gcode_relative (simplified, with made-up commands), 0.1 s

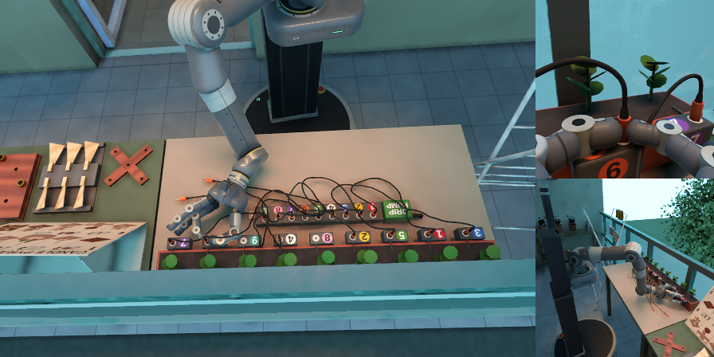R 694 -368 98, 84 -54 -3, -54 -84 0, 3, tips 0 -15 158, 30 94 177, 0 11 161, -30 95 176. Base. Camera 959 -177 1009, -42 0 -91, 14 99 -7

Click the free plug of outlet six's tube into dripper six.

G91 G1 X0.0 Y0.1 Z-0.9 A0.0 B0.0 C0.0 S0.0
M100 (thumb) 0.0 -5.9 3.6
M100 (index) 0.0 7.1 -4.0
M100 (middle) 0.0 8.0 6.1
M100 (ring) 0.0 7.1 -4.0
